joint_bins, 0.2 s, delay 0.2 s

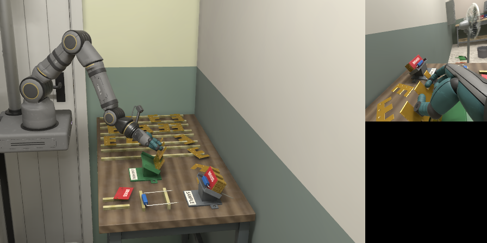R joints 18 36 -16 117 6 -36 77, 528 -287 959, 85 4 -53, 4 -100 -1, 10, tips 15 23 91, 15 54 92, 5 38 53. Torso joints 591. Base. Camera 321 -1751 1626, 17 92 -36, 98 -17 3

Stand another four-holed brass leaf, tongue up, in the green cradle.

128 130 128 128 129 128 128 0 128 128 128 128 128 128 128 128 128 128 128 128 128
